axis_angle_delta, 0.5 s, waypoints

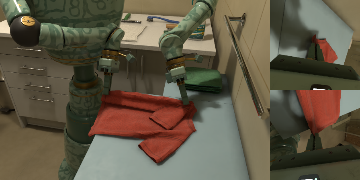R 286 85 49, 45 -20 -87, 79 -35 50, 4. L 404 353 52, 57 15 -81, 80 -34 50, 4. Base. Camera 1010 45 539, -81 17 -56, 20 98 0

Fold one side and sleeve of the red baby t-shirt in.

right position: -0.7 0.3 -0.8; gripper: 0.0
left position: -0.8 0.4 -0.9; rotation: -0.66 -0.75 0.06 0.3; gripper: 0.0
base: 0.0 0.0 0.0
